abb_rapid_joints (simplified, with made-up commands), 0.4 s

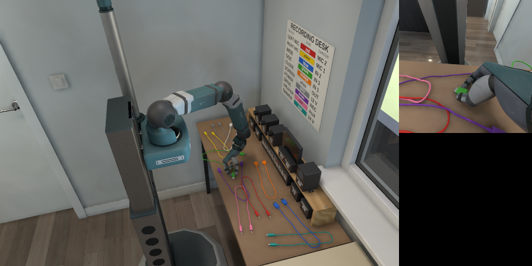R joints -31 92 69 54 -117, 385 150 20, 7 -58 -81, -92 28 -28, 6, tips 17 32 124, 16 62 125, 6 45 62. Torso joints 827. Base. Camera 59 -997 1219, 11 79 -60, 97 -21 -9
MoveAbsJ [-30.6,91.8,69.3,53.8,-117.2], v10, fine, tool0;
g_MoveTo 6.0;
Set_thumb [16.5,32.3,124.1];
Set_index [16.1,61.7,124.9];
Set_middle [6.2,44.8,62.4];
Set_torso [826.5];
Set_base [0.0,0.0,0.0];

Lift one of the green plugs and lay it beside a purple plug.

MoveAbsJ [-30.8,91.9,69.3,53.8,-117.1], v10, fine, tool0;
g_MoveTo 4.8;
Set_thumb [16.5,31.5,124.2];
Set_index [16.1,62.7,125.5];
Set_middle [6.2,44.9,62.3];
